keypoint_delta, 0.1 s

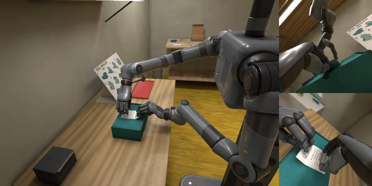R -92 517 737, -1 100 0, -29 0 -96, 34, tips 17 22 123, 26 72 124, 6 72 124, -15 73 121. L -20 527 719, -85 50 19, 50 87 -5, 0, tips 17 -41 123, 24 -53 124, 6 -55 123, -13 -52 120. Base. Camera 1506, -2 49 87, 100 4 0

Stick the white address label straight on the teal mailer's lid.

R504520499501500503499500494t500500500i500500500m500500500r500500500 L499499499500500501500500501t500498500i500501500m500501500r500500500
